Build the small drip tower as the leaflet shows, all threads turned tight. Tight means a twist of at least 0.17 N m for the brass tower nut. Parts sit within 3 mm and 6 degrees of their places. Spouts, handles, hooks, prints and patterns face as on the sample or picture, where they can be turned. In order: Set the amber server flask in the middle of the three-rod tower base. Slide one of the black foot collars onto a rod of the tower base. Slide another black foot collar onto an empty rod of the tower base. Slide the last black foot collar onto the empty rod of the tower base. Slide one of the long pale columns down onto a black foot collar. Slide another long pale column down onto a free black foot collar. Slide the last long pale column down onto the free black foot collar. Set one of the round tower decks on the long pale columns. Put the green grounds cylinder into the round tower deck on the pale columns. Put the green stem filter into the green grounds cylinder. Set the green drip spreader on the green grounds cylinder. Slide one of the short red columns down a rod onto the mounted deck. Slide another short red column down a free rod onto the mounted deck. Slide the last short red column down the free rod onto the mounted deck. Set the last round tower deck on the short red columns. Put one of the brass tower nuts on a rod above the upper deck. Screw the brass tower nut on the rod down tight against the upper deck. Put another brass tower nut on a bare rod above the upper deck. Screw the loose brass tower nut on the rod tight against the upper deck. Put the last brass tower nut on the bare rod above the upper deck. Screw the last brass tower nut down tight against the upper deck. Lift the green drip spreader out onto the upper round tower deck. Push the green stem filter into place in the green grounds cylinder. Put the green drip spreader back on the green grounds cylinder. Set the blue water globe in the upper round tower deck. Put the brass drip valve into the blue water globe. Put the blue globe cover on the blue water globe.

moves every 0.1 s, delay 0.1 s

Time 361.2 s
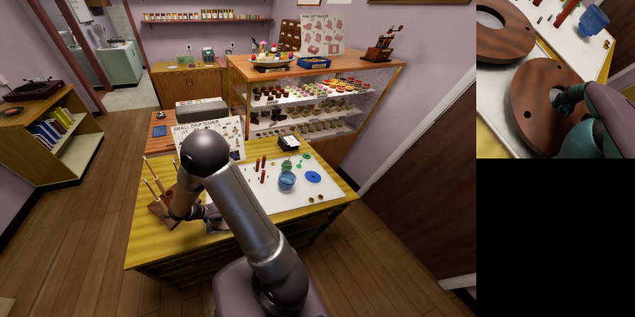C545 R475686338504600502589495546074t515502625i524591626m506592625r490540566l479539559e487557309

hold
Rt500503500m500495500
Rt500503500i500497500m500495500
Rt500503500m500495500
Rt500503500i500497500m500495500
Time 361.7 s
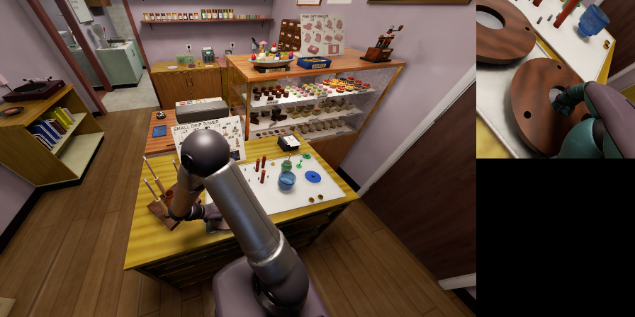C545 R475686338504600502589495546067t515505625i524588626m506586625r490540566l479539559e487557309

Rt500503500i500497500m500501500
Rt500504500i500497500
Rt500499500i500497500
Ri500496500
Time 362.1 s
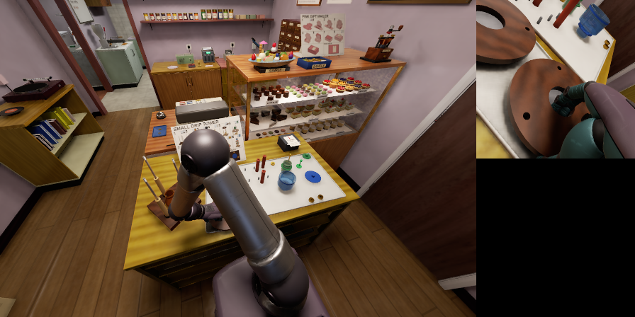C545 R475686338504600502589495546061t515508625i524584626m506585625r490540566l479539559e487557309

hold
Rt500507500i500498500m500496500
Rt501522498i499492499m500489498r500501498l500500498
Rt502536494i499485498m500483497r500500497l501500497
